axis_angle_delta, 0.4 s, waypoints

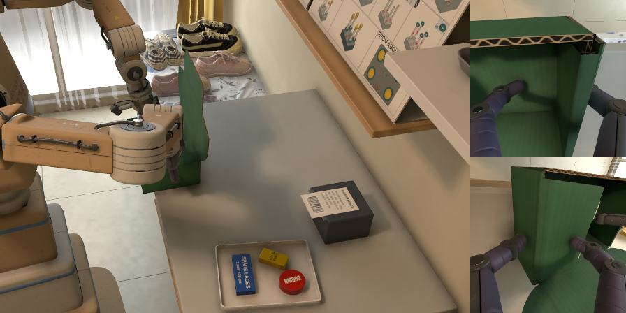R 401 -115 925, 17 54 -82, -1 84 55, 54, tips 0 -35 146, 0 36 147. L 413 63 870, 22 1 -98, 8 100 2, 60, tips 0 39 146, 0 -38 146. Base. Camera 137 -1188 1873, 29 71 -65, 93 -36 2

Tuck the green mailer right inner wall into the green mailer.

right position: -0.1 0.1 -0.3; rotation: -0.99 -0.03 -0.16 3.6; gripper: 5.3; index: 0.0 -0.2 0.0
left position: 0.0 0.1 -0.8; rotation: 0.99 -0.02 0.13 1.4; gripper: 7.3; thumb: 0.0 0.0 0.0; index: 0.0 -1.2 0.2
base: 0.0 0.0 0.0
